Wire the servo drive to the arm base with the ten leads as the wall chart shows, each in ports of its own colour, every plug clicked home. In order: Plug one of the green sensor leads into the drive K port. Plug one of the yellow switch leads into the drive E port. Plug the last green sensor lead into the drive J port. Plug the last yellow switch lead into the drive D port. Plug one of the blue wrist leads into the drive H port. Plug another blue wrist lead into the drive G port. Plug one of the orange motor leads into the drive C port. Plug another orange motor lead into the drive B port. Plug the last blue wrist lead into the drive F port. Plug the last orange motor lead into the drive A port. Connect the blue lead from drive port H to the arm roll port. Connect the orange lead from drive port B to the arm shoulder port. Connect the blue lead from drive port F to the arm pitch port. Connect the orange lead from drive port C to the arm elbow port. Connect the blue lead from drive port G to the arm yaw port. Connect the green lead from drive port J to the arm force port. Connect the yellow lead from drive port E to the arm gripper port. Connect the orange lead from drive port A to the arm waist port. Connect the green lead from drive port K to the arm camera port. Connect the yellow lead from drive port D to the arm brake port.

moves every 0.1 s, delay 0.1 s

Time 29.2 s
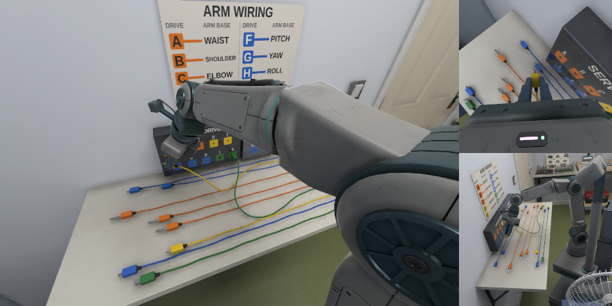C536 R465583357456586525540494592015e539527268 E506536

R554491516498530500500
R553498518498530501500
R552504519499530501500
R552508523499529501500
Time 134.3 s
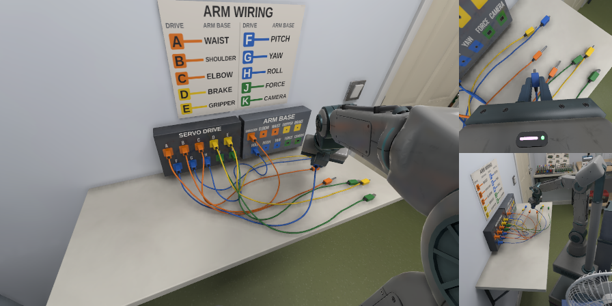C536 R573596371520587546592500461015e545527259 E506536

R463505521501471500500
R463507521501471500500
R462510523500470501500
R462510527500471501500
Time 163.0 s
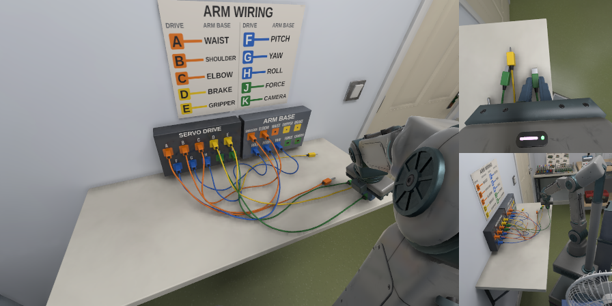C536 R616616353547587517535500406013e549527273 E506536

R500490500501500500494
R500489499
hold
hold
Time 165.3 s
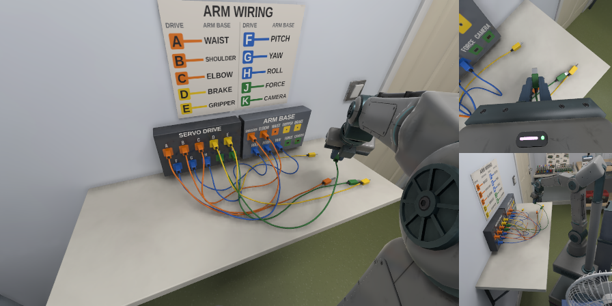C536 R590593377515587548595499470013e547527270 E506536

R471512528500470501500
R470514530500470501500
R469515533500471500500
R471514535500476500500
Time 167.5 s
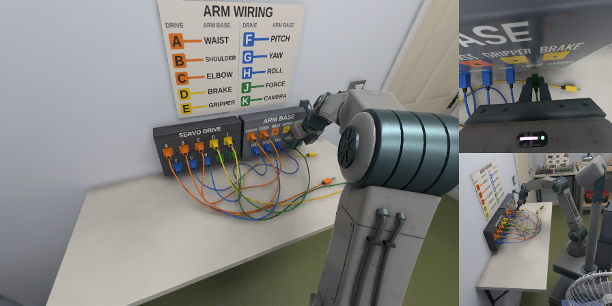C536 R567604408485588546594499533013e552534298 E506536

R494500516
R493501520
R492501520
R492502519
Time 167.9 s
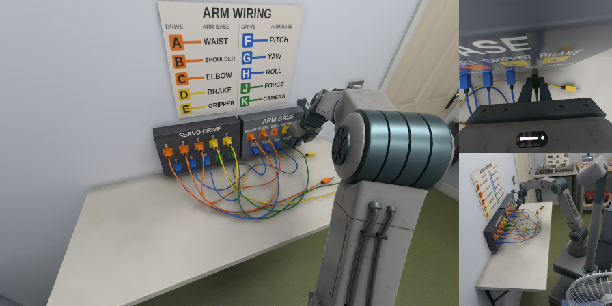C536 R567603411486589543594499533013e552536303 E506536

hold
hold
hold
R496505507505499502500
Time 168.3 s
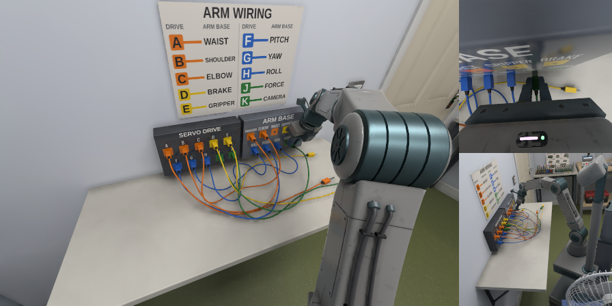C536 R566603411486589543595499532013e552536303 E506536

R499506498506499502500
R502507488506499502500
R505505479503499501500
R508500477502499501500
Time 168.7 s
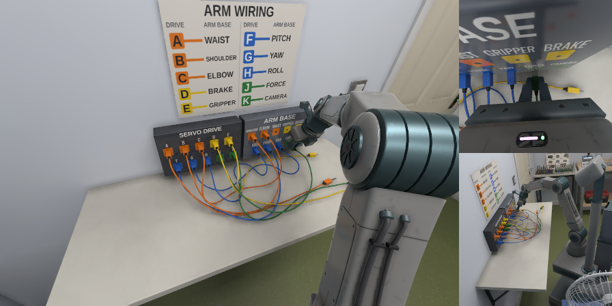C536 R568605405484585549594499533013e552533295 E506536

R506501483502499501500
R504502489
R502501492
hold
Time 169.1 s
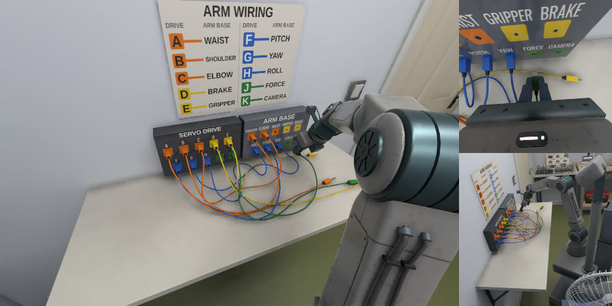C536 R570605400482584551594499534013e552532290 E506536

R499500499
hold
hold
hold
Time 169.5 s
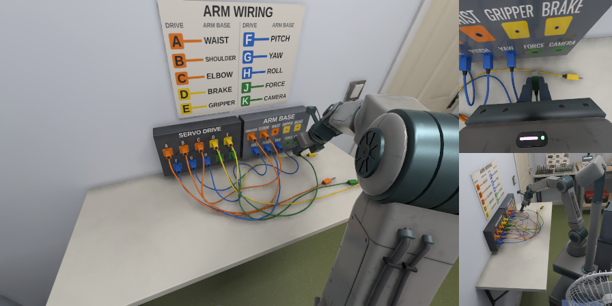C536 R569605400482584551594499534013e552531290 E506536

R499498507502500501500
R497496514504500503500
R496496515504500503500
R496497512504500502500
R497497509503500501500
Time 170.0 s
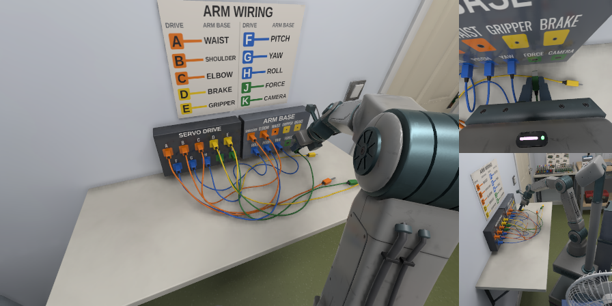C536 R568604404480582554594500534013e553532292 E506536

R498498506502500501500
hold
hold
R500500500
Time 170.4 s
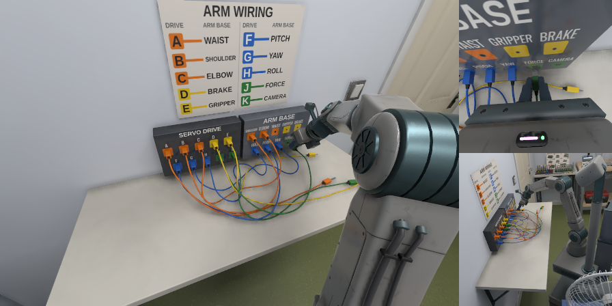C536 R567603407479580556594501534013e554533293 E506536

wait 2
R500501503500500499500
R499501505500501499500
R498501507
R498500508
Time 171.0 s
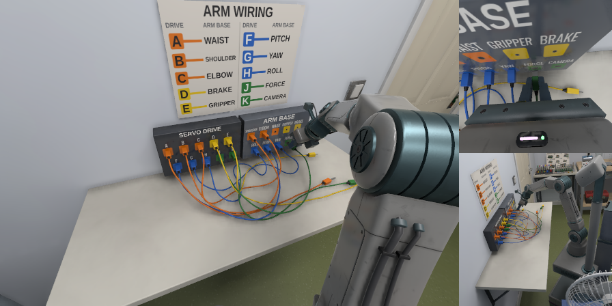C536 R567604408480580556594500534013e553533293 E506536

R497500510
R496500511
R496500513
R495500514
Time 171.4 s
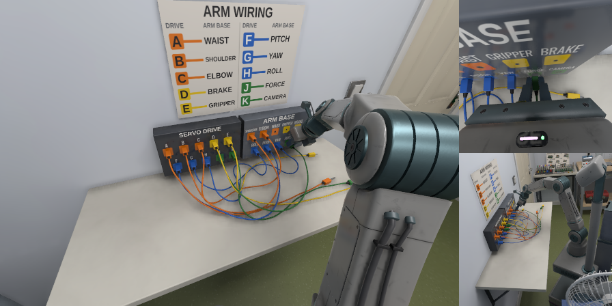C536 R566604412480581556594500534013e554534297 E506536

R496500513
R497500510502500500500
hold
hold
R499501504502500500510
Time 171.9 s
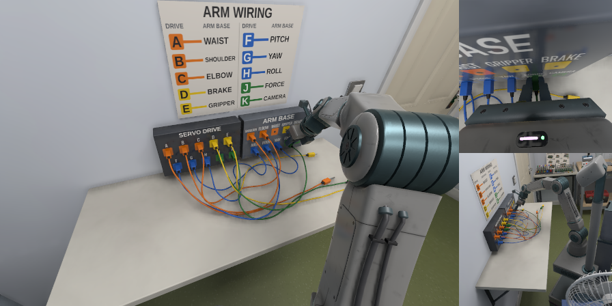C536 R565604413480581555594500534013e553535299 E506536

R501501500502500500513
R501501499
hold
hold
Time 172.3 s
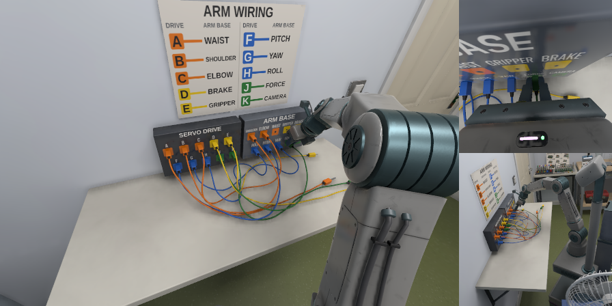C536 R566604412480581556594499534013e554534298 E506536

R500498499
R503489495500501500500
R505479490500504501500
R508474488500512501500
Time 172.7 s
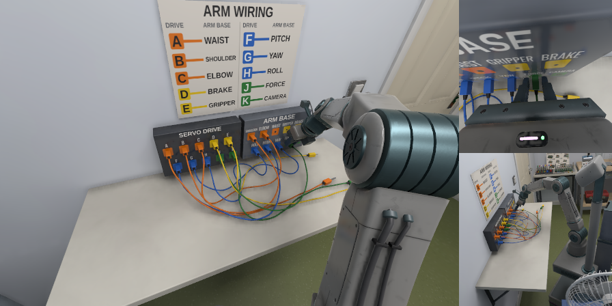C536 R567601411481581556594500533026e553533295 E506536

R511476489499521502500
R512483493498528503500
R513490495498530503500
R512496497498531503500
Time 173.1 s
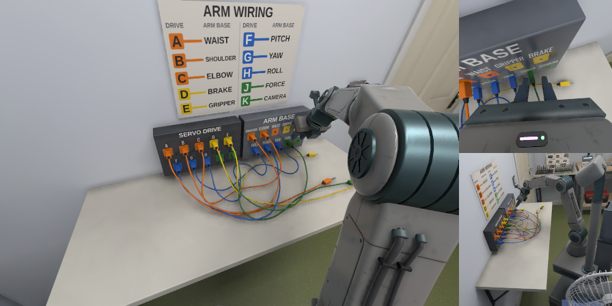C536 R571592407496581559600504502026e549531289 E506536

R512499498499531504503
R512502498500531504500
R512505498500531504500
R511509497500531503500
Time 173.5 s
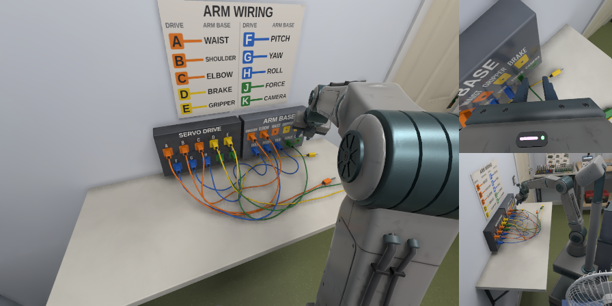C536 R576592406516582555591509459029e545531289 E506536

R511513498501531503500
R512516498502531503500
R513518498502530503500
R514521500502528503500
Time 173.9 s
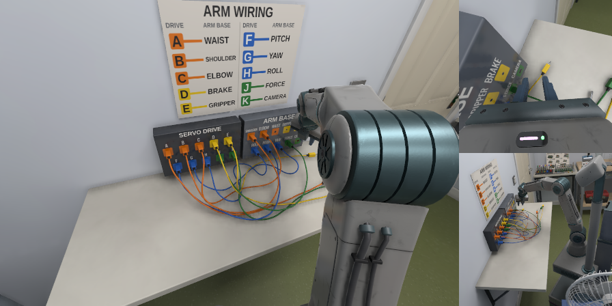C536 R580598405535582545564514425029e540533295 E506536

R515522502502524502500
R514519505501515501500
R512515505500507501500
R509510504
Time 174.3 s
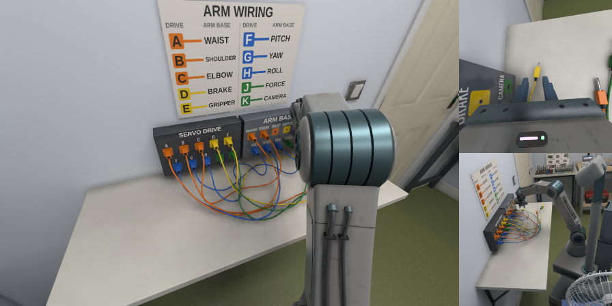C536 R585605406543583536541517411029e538536302 E506536

R505506503
hold
hold
hold
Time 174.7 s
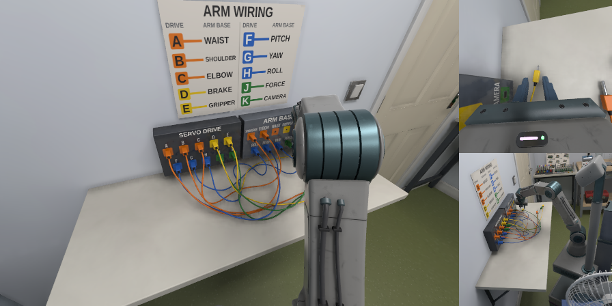C536 R588608407544583535540517410029e538538305 E506536

R500500500
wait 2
R505506503500501500500
R509513506500502499500
R508517506
R504516504500501500500
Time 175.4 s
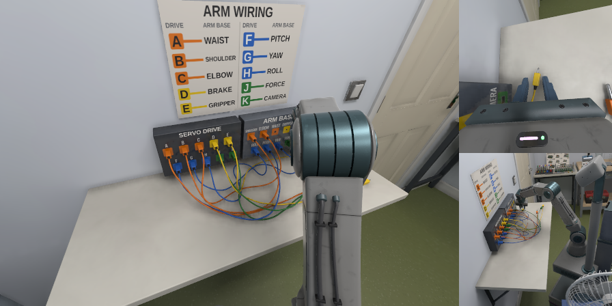C536 R590613409545583534538517409029e538539308 E506536

R502510501
hold
hold
R499499500501500500471
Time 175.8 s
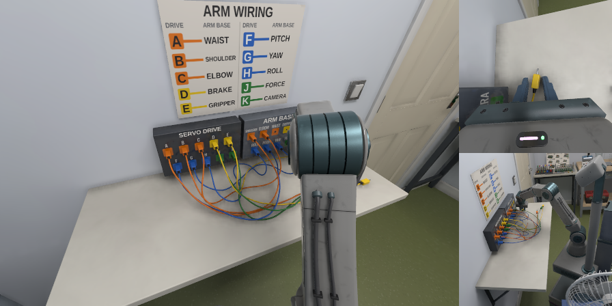C536 R591615410545583534538517409029e538540310 E506536

hold
R500500500500500500500
hold
hold
hold
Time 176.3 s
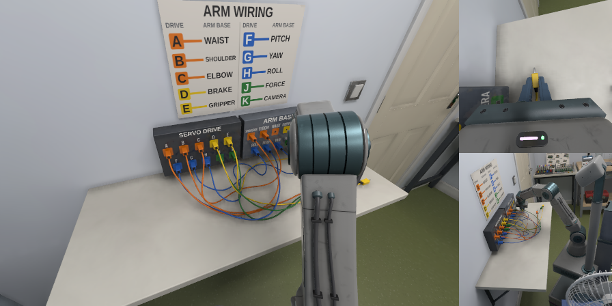C536 R591615410545583534538517409013e538540310 E506536

R501489498
R501477496500498500500
R498462493499492500500
R494454491498485500500
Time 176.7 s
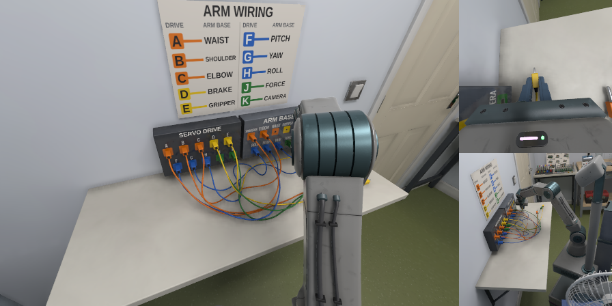C536 R591607408543583536542517411013e540538305 E506536

R489453489498478500500
R486458489497474499500
R485465490497471499500
R484471490497471499500
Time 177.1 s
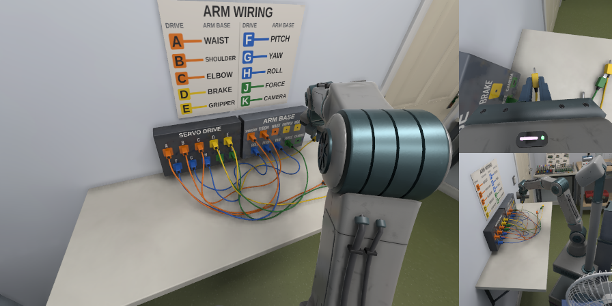C536 R585589404530584546571513430013e544532292 E506536

R484476490497471499500
R483482490497471498500
R484488490497470498500
R484493489498471498500
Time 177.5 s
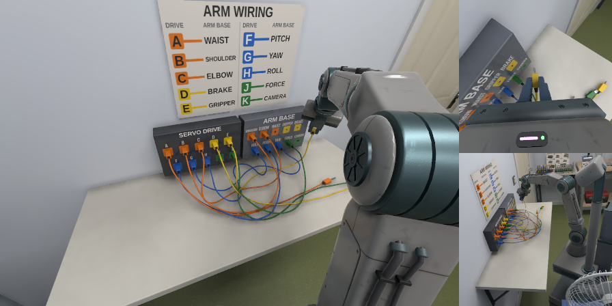C536 R579582400514585551591509460013e547530286 E506536

R484499490498471497500
R484504491498471497500
R483508493498470497500
R483510495499471497500
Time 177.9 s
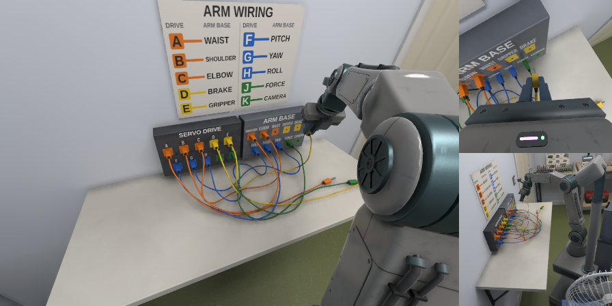C536 R573582396496586550600504500013e548529282 E506536

R482511503500475497500
R483509512500481498500
R487507516499489499500
R492504515500496500500
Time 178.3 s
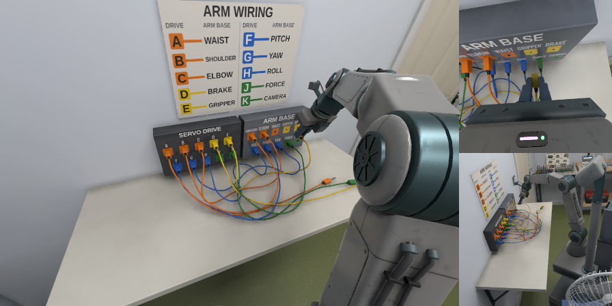C536 R565586399484587546594500533013e549531288 E506536

R496501511
R498500507
hold
R499500501
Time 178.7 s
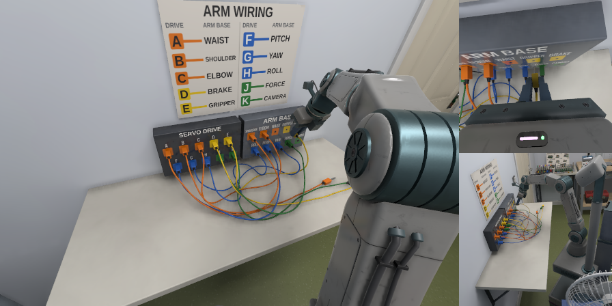C536 R564587403483587546594500534013e550531290 E506536

hold
R500500500
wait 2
R500501501501500500500
R499503503502500500500
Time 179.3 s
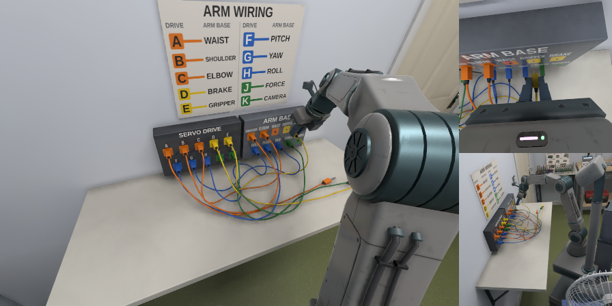C536 R564587403483587547594500534013e549531290 E506536

R498502505
R497501506
R497500507
R497500507
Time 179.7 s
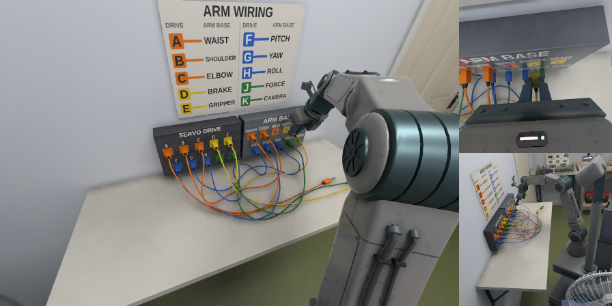C536 R563587405483586548594500534013e549532292 E506536

R497500510
R496500512
R496500514
R495500515
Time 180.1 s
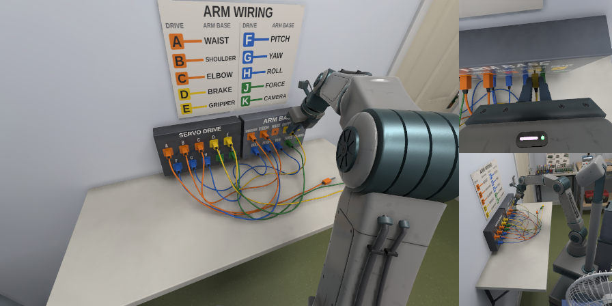C536 R562587409483587547594500534013e550533296 E506536

R496500513502501500500
hold
hold
R499500504
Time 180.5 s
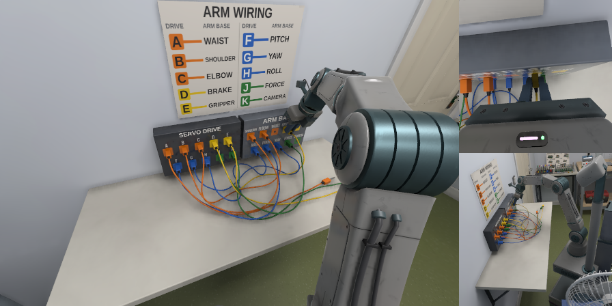C536 R561587410483587546594500534013e549534298 E506536

R501500501503500500513
R501500500502500500500
hold
hold
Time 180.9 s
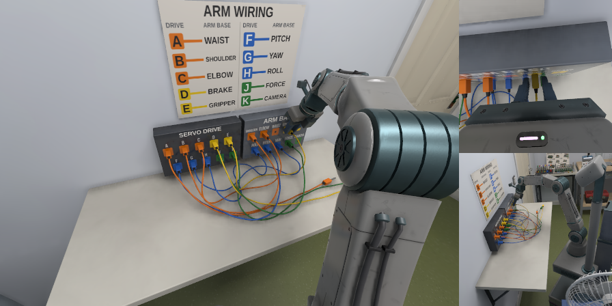C536 R561587410483586548594499534026e550533296 E506536

R500498499
R502490494500501500500
R505481488500503500500
R509475479500511500500
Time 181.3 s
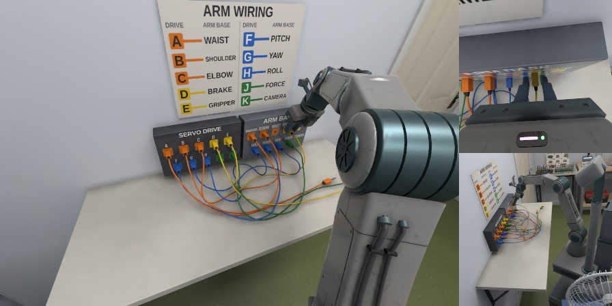C536 R562583407484586549595499532026e549532293 E506536

R512476472500520500500
R514482468500526500500
R514489469499529500500
R514498471499530500500
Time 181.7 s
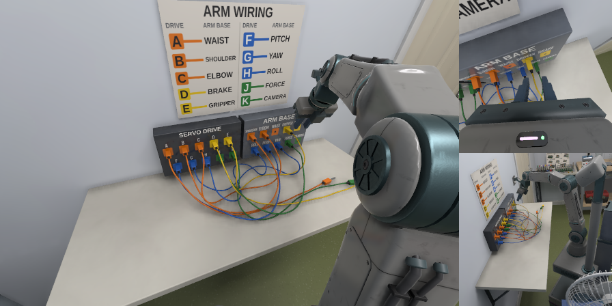C536 R568576395501586551600500498026e546528279 E506536

R514504472499530499500
R514511472499530499500
R514517472500530500500
R513525472500531500500
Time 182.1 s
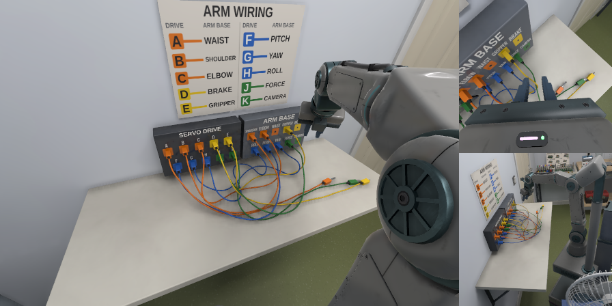C536 R573580383522586546590500457026e545527269 E506536

R513532471500531500500
R513539472499530500500
R515542473500529500500
R516543477500526500500
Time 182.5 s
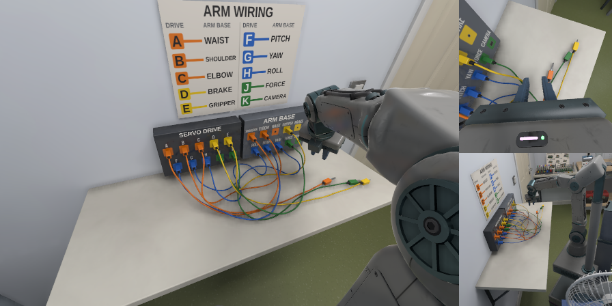C536 R579595372538586532564500423026e545527267 E506536

R516540483500522500500
R514529492499514500500
R511519499
R507510502500501500500
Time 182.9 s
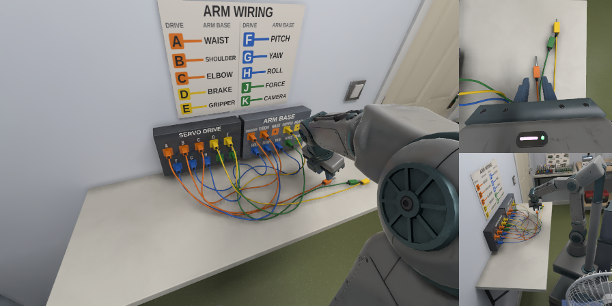C536 R584607367544587523546500411026e545527271 E506536

R505506502
hold
hold
hold
